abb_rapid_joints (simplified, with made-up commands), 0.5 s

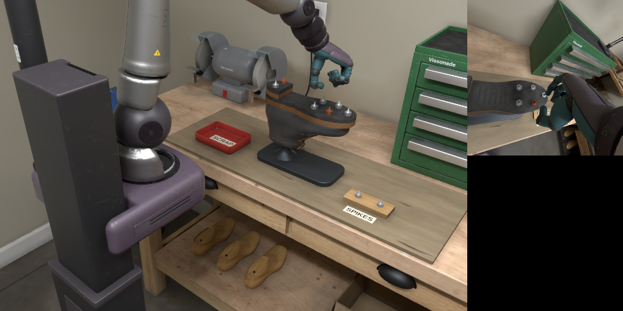R joints 22 10 3 109 -16 26 22, 513 -164 282, 0 0 -100, 87 -50 0, 14, tips 17 26 106, 18 67 108, 6 43 74, -10 40 66, -21 39 60. Torso joints 774. Base. Camera -453 -669 727, 66 55 -51, 65 -76 1
MoveAbsJ [21.9,9.6,2.9,108.6,-15.7,26.3,22.5], v10, fine, tool0;
g_MoveTo 14.3;
Set_thumb [17.0,26.2,106.1];
Set_index [17.5,67.4,107.9];
Set_middle [6.0,43.5,74.3];
Set_ring [-10.1,40.2,66.2];
Set_little [-21.3,38.8,59.7];
Set_torso [774.3];
Set_base [0.0,0.0,0.0];

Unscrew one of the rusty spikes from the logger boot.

MoveAbsJ [21.9,9.9,2.7,109.3,-16.0,25.3,22.7], v20, fine, tool0;
g_MoveTo 13.9;
Set_thumb [17.0,26.1,106.2];
Set_index [17.5,67.5,107.9];
Set_middle [6.0,43.2,74.3];
Set_ring [-10.2,40.3,66.8];
Set_little [-20.7,38.7,59.3];
